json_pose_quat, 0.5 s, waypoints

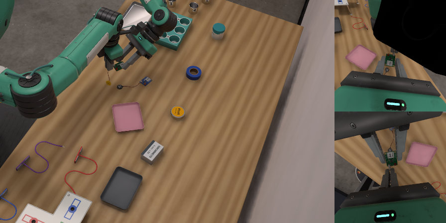R 539 15 938, -1 1 -100, 73 -69 -1, 3. L 579 43 939, -54 -57 -62, -73 68 1, 29. Camera 867 -994 2127, -6 59 -80, 97 22 9
{"right": {"position": [0.539, 0.015, 0.938], "rotation": [0.004, -0.919, -0.395, 0.002], "gripper": 0.003}, "left": {"position": [0.579, 0.043, 0.939], "rotation": [0.400, 0.364, -0.824, 0.168], "gripper": 0.029}}

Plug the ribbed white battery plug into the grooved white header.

{"right": {"position": [0.535, 0.012, 0.936], "rotation": [0.004, -0.919, -0.395, 0.001], "gripper": 0.000}, "left": {"position": [0.579, 0.044, 0.936], "rotation": [0.434, 0.357, -0.806, 0.188], "gripper": 0.015}}
